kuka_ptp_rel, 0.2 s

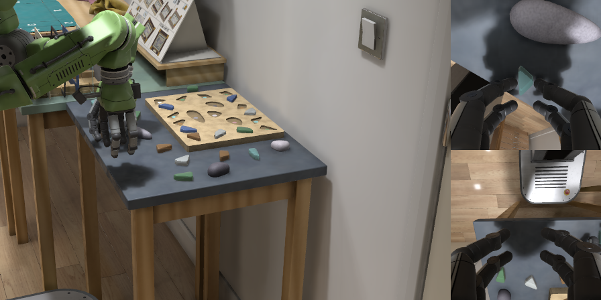R joints -5 -64 48 129 121 147 36, 217 -186 76, 2 0 -100, 0 100 0, 41, tips 18 -29 146, 18 29 146, -18 28 146, -18 -28 146. L joints -37 -32 44 99 83 -150 -122, 239 -25 24, -26 -23 -94, 67 -74 -1, 22, tips 18 18 147, 18 -20 147, -18 -19 147, -18 19 147. Torso joints 700. Base. Camera -178 -1640 757, 37 83 -42, 92 -40 2

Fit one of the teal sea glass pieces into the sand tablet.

R: GRIP(41.2)
L: PTP_REL {A1 0.16, A2 0.10, A3 -0.42, A4 0.08, A5 -0.33, A6 0.48, A7 -0.28}
L: GRIP(3.3)
L: SET_thumb({thumb_x 0.0, thumb_y 0.9, thumb_z -0.9})
L: SET_index({index_x 0.0, index_y 0.9, index_z -1.8})
L: SET_middle({middle_x 0.0, middle_y 1.8, middle_z -1.9})
L: SET_ring({ring_x 0.0, ring_y -0.7, ring_z -1.8})
